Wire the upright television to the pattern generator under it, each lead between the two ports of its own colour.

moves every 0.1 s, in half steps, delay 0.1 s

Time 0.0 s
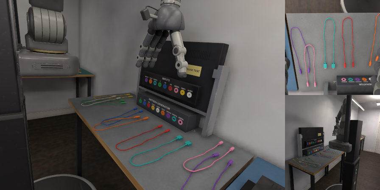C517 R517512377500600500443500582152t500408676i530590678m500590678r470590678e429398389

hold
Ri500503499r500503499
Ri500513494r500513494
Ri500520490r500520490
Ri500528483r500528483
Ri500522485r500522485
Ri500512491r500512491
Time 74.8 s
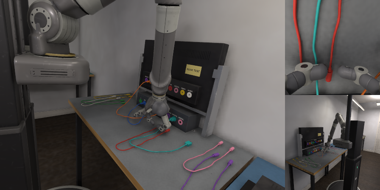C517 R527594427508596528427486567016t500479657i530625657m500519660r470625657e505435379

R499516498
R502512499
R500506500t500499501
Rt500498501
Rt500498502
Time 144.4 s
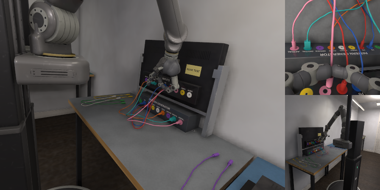C517 R535549443503594534434476572000t500488659i530594676m500506662r470595676e479409378

R505506502502500499500e507504501
Rt500521484i500499500m500467472r500499501
R498500501t500518487i500496502m500471477r500496502
Rt500515490i500493503m500475482r500492503
R500500500t500512492m500480486r500494502
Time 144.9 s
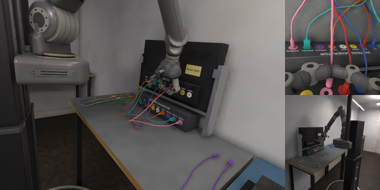C517 R536550444503594535434476571000t500488659i530591678m500506662r470591678e483411379

Ri500499500m500480487r500499500
Rt500512492i500503498r500503499
Ri500505498r500504499
Rr500504499
Ri500503499
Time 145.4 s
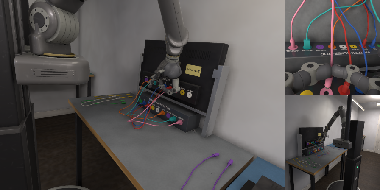C517 R536550444503594535434476571000t500488659i530592677m500506662r470592677e482411379

R507498501500496500500
R515496506500492500500
R519496510
R519498514
R515502515r500501499
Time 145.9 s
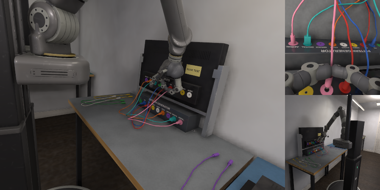C517 R540550446502594535432476569000t500488659i530594677m500506662r470594677e485413380

R511504512
R509502509
R508502507
R508500507
R509498509t500513491i500501500m500479485
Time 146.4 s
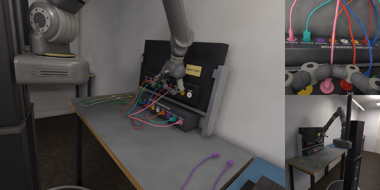C517 R542551448502594535432476569000t500488659i530594677m500506662r470595676e487415381

R509496509t500515490m500475482
Rt500517488m500472479
Rt500519486m500470475
Rt500521484m500467472
R508498507t500523483m500465469
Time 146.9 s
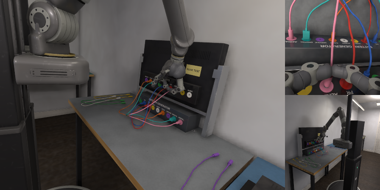C517 R542550448502594534432476569000t500488659i530595677m500506662r470595676e487415382

R512498509
R518498513
R524500514
R522500515
R520496519
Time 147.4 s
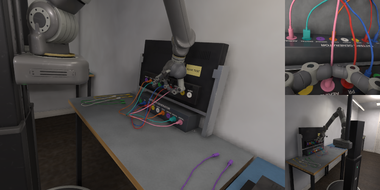C517 R543551449501594534432475569000t500489659i530595677m500506662r470595676e488416382

hold
hold
R509498513
R501498506
R497498502
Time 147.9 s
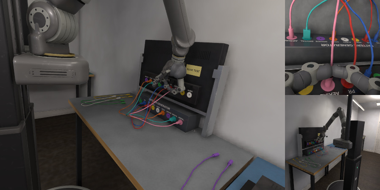C517 R543550449502594535432476569000t500489659i530595677m500506662r470595676e487415382

R495498498
R495500496
Rt500522484i500499500m500466471r500499501
Rt500522483
Rm500464469
Ri500501499m500465470r500501500
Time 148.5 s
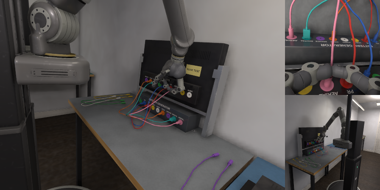C517 R543550449502594535432476569000t500489659i530594677m500506662r470594676e487415381

Rt500516487i500509496m500474478r500508496
Rt500503495i500520489m500494491r500517491
Rt500493499i500519489m500509498r500527483
Rt500492499i500519487m500511498r500522485
Rt500492500i500514489m500512500r500511491
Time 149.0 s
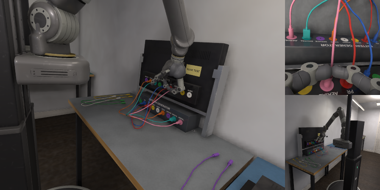C517 R542550449502594535432476569000t500486657i530612667m500509659r470616664e487415381

Rt500496500i500510492m500506501r500505495
Rt500499500m500501501r500503497
hold
R500498500
R501494497
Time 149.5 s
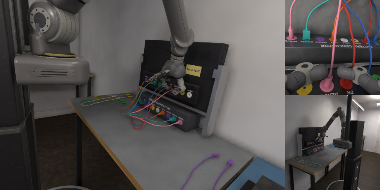C517 R542550448502594535432476569013t500480658i530625657m500517660r470624657e487414381

R494480490
R486466476t500498500m500502500
R476458456
R476466440498502501500
R501500428497504499500
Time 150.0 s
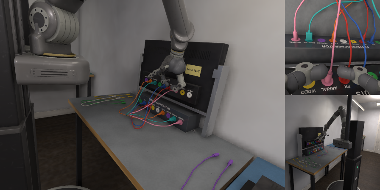C517 R538543441503594534432476569016t500479657i530625657m500518660r470624657e477408376

R528534423497506499500
R546550422497506499500
R550550425499506498500
R549548427498508497500
R553548430496508497500
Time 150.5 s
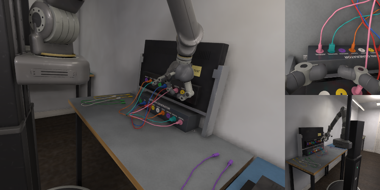C517 R548552420506594533436478573016t500479657i530625657m500519660r470624657e485415366

R555548431496508497500
R555550431496508497500e533538482
R555548431495508496500
R554548433495508496500
R556550432496508497500
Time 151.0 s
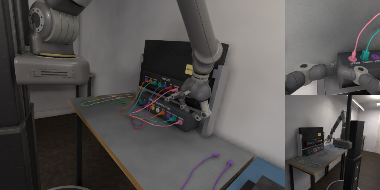C517 R562565403509595530440482578016t500479657i530625657m500519660r470624657e493425361

R556552432498508497500
R559550438498508497500
R556546444496508497500
R546538456496506497500
R533528468498504497500
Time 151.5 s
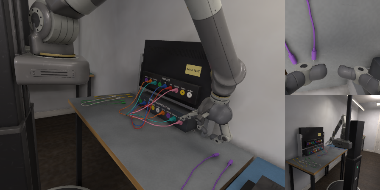C517 R577579385513596527446484583016t500479657i530625657m500519660r470624657e502440354

R517516481
hold
hold
hold
R491526496
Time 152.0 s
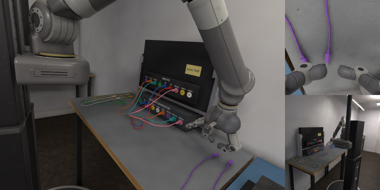C517 R582583380514596526447486584016t500479657i530625657m500519660r470624657e504445353

R484552493
R487558493500502500500
R494548497
R496534500
R497522499
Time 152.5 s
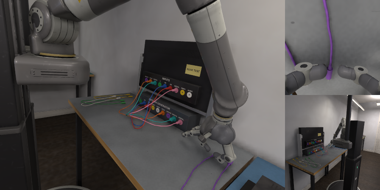C517 R580594379515596525448486584016t500479657i530625657m500519660r470624657e507452351

R500510500
R500502500
R500502500t500499501
hold
Rt500504501m500495500
hold
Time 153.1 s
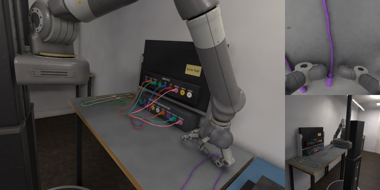C517 R579597379515596525448486584016t500479657i530625657m500519660r470624657e508454351

Rt500504501m500495500
Rt500504501m500495500
Rm500495500
Rt500503500m500495499
R499502503t500504500m500495500
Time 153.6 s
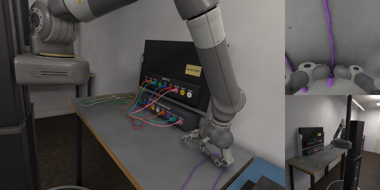C517 R579597378515596525448486584003t500484658i530625657m500511660r470624657e508454351

Rt500504500
Rt500504500m500495500
Rt500504500m500495500
Rt500505500
Rt500505497i500499501m500492495r500499501
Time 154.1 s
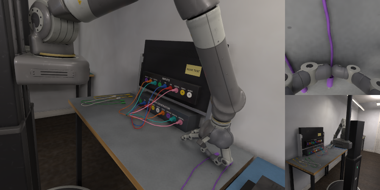C517 R579597379515596525448486584000t500487659i530625657m500507662r470624657e508454351

Rt500513491i500494505m500478484r500494505
Rt500521485i500493506m500468473r500493506
R499500503t500522483i500492506m500465470r500492506
R498490501i500492506r500492506
R500476500i500492506r500492506
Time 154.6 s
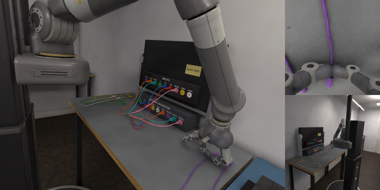C517 R579597379515596525448486584000t500489658i530617663m500507661r470617663e508454351

R500460500t500519486i500492505m500469475r500492505
R500450500t500516489i500492505m500473480r500492505
R500450500t500513491i500492505m500478484r500492505
R500458500t500511493i500492505m500481488r500492505e487468509
R500476500i500492505m500481487r500492505
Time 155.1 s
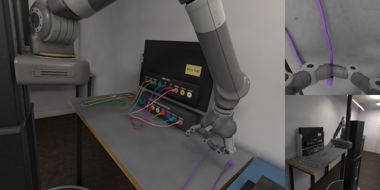C517 R579585379515596525448486584000t500488659i530605671m500507662r470605671e504446351

Ri500492504r500492504
Ri500495502r500495502
hold
Ri500498501r500498501
R497496499
R487478493
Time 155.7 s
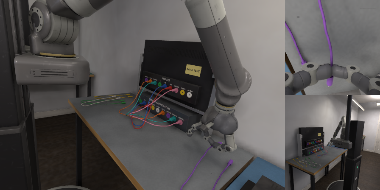C517 R579583379515596525448486584000t500488659i530596676m500507662r470596676e503444352

R477454488
R464428481
R455414477
R452410479500498500500t500513491m500479485
R446412484500498500500t500515490m500476483
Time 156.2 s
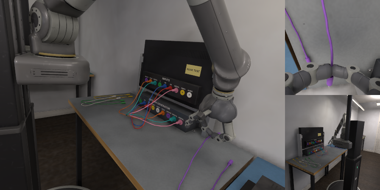C517 R572569375515596525448486584000t500488659i530595677m500507662r470594677e493431350

R439418502500498500500t500517488m500473479
R431426520500498500500t500519486m500470476
R427442541499496498500t500521485m500468473
R426460560499494498500t500523483m500465470
R427480575499494498500
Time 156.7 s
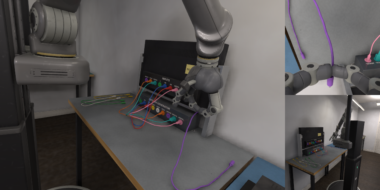C517 R552547379517595525445489583000t500489659i530595677m500507662r470594677e470409356

R430492580498494497500
R432496583498494497500t500520485i500498500m500468474r500498500
R435498584499494498500t500517488i500495502m500472479r500495502
R438498587499494498500t500514491i500494502m500477484r500494502
R444496588498494497500t500511493i500497501m500480487r500497501
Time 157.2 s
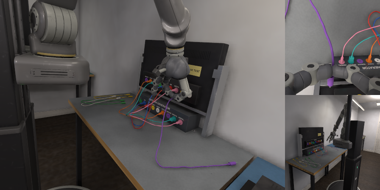C517 R535545400519595524441492580000t500489659i530592677m500507662r470592677e462402366

R448490593498494497500t500512492i500501500r500501500
R455488596499496498500t500513491i500504499m500478485r500504499
R467488594501496497500t500515490i500504498m500475482r500504498
R479490590501494497500t500518487m500472478
R489518570499496498500t500520485i500502499m500469474r500502499
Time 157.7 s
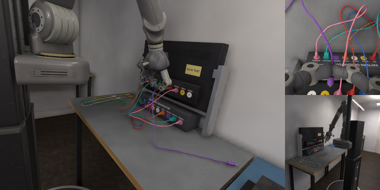C517 R522542425521595523437495578000t500489659i530593677m500507662r470592678e455397382

R495554549t500518487i500501500m500471477r500501500e560522531
R500578530500498500500t500516489i500499501m500474481r500499501e581534531
R504592511t500518487i500499500m500471477r500499500e586542544
R505602502502500499500t500520485m500468474
R511604491t500522483i500501499m500466470r500501499
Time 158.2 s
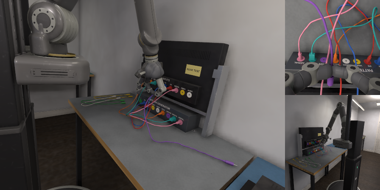C517 R521560438521595523435496576000t500489659i530593677m500507662r470593677e476407396

R518600483t500523482m500465469
R522590486
R525574495
R527556508
R523536512
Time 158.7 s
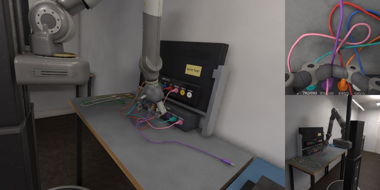C517 R526584436521595523436496576000t500489659i530594676m500507662r470594676e495424405

R511516508t500520485i500499501m500467473r500499501
Rt500517488i500495502m500471478r500495502
Rt500514490i500492503m500476483r500492503
Rt500512492i500495502m500480486r500496502
Ri500501500r500501500
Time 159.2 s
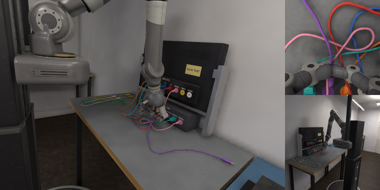C517 R528588438522595523436496576000t500489659i530589678m500507662r470589678e496426407

Ri500504499r500504499
Rr500504498
Ri500503499
Rr500502499
R501500502r500502499
R508488507500502500500i500501499
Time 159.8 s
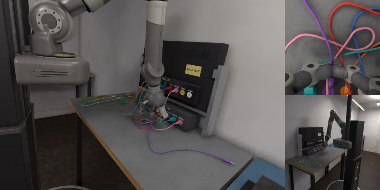C517 R529588438522595523436496576000t500489659i530593677m500507662r470593677e496426407

R517472514500506500500
R520480516500506500500
R520500516
R516516512
R506522503
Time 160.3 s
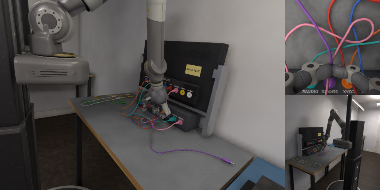C517 R533585441523595522438496578000t500489659i530594676m500507662r470594676e494424407

R500516500
hold
hold
hold
hold
R499502503
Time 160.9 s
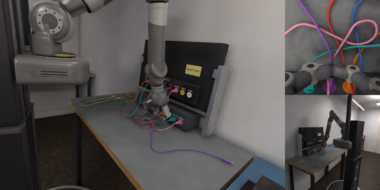C517 R533588441523595522438496578000t500489659i530594676m500507662r470594676e496427409

R500504504
R504504503
R506502503
R507502505
R510500506
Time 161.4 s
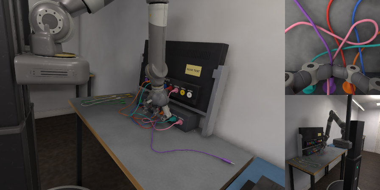C517 R534588442522595522438496578000t500489659i530594676m500507662r470594676e497428409

R513498507t500513491m500478485
Rt500515490m500475482
R511498508t500517488m500472479
R509498509500498500500t500519486m500469475
Rt500521484m500467472
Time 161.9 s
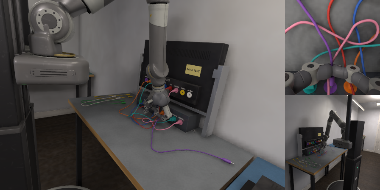C517 R535588442522595522438496578000t500489659i530594676m500507662r470594676e497428409

Rt500523482m500464469
hold
R503498505
R496500500501500497500
R495502498
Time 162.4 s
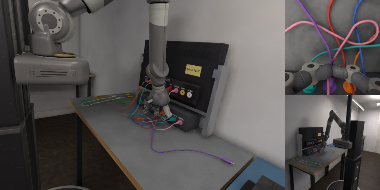C517 R534588442522595522438496578000t500489659i530594676m500507662r470594676e497428409

R495504498
R496502497500502500500t500520485i500498501m500468474r500498501
Rt500517488i500494503m500472479r500493503
Rt500514490i500493503m500477483r500492503
Rt500512492i500497501m500480486r500497501
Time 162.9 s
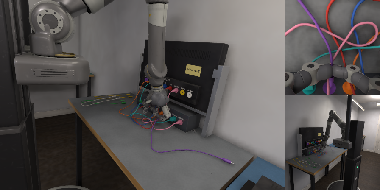C517 R533588442523595522439496579000t500489659i530590678m500507662r470589678e496428410

Ri500502499r500502499
Ri500504498r500505498
Ri500504498
Ri500503499r500503499
hold
R500502500i500502500
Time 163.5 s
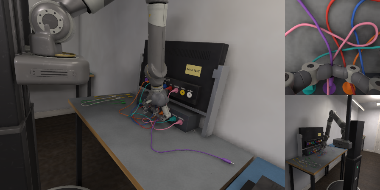C517 R533588442523595522439496579000t500489659i530593677m500507662r470593677e496428410

R500504500r500501500
R501504502
R502502503
R505502504
R507502505
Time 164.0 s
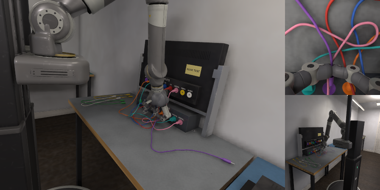C517 R534589442523595522439497579000t500489659i530595677m500507662r470595677e497428410

R510498506498498501500
R515492506t500514490m500477483
R513494507500498500500t500516488m500474480
Rt500518487m500471477
Rt500520485m500468474
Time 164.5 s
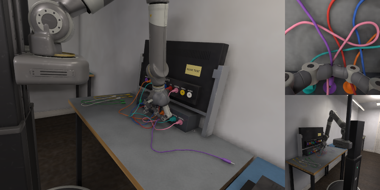C517 R534588442521595521438497578000t500489659i530595677m500507662r470594677e497428409

Rt500522483m500466470
R509498509t500523483m500464469
R505498504
R497498499
R496500497502502499500
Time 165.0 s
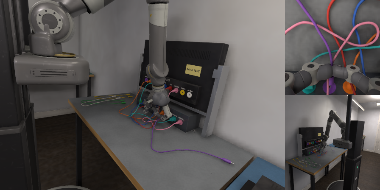C517 R534588442522595522438497578000t500489659i530595677m500507662r470594677e497428410

R496500497
Rt500520485i500499500m500468474r500498500
Rt500517488i500496501m500472479r500495502
Rt500514490i500495502m500477483r500493502
Rt500512492m500480486r500497501
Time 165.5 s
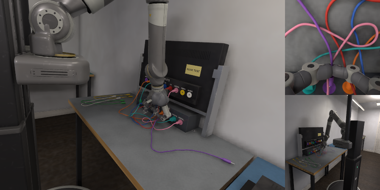C517 R533588442522595522438496579000t500489659i530592677m500507662r470591678e496427409

Ri500500499r500501500
Ri500502499r500504499
Ri500504498r500504499
R498502501r500503499
hold
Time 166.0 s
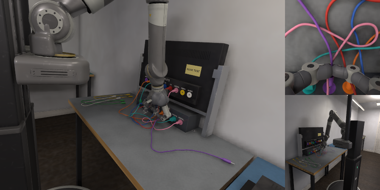C517 R533588442522595522438496579000t500489659i530593677m500507662r470593677e496428410

Rr500501499
R501500502i500501500
R505500504
R507500505
R510500506
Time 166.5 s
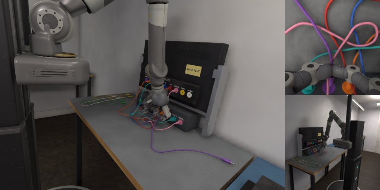C517 R534588443522595522438496579000t500489659i530594676m500507662r470594676e497428410

R514498504498498501500t500513491m500478485
R512496505t500515490m500475482r500501500
R511496508t500517488m500472479
Rt500519486m500469475
Rt500521484m500467472
